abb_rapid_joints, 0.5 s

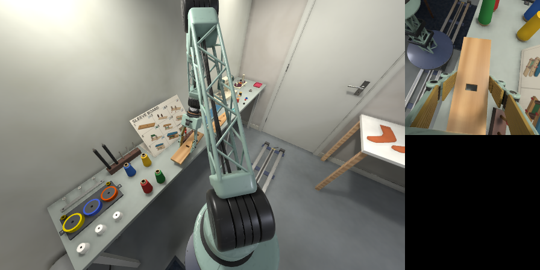R joints 41 51 115 28 38 14, 529 -307 70, -6 44 -89, 99 15 1, 86. Torso joints 218. Base. Camera 30 145 850, 44 -56 -70, -79 -61 0
MoveAbsJ [41.3,51.2,114.8,28.3,38.3,13.9], vmax, fine, tool0;
g_MoveTo 85.6;
Set_torso [217.9];
Set_base [0.0,0.0,0.0];

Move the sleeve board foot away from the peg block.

MoveAbsJ [35.1,43.5,118.1,7.1,37.5,7.0], vmax, fine, tool0;
g_MoveTo 75.8;
